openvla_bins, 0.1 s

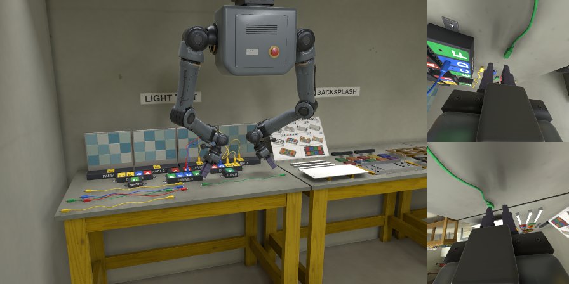R 347 136 1856, 58 79 22, -8 -22 97, 22. L -55 172 1719, -47 88 -2, 41 20 -89, 22. Base. Camera 595, -2 -98 -21

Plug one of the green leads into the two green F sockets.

138 132 125 130 120 115 59 131 132 126 125 131 139 59 128 128 128
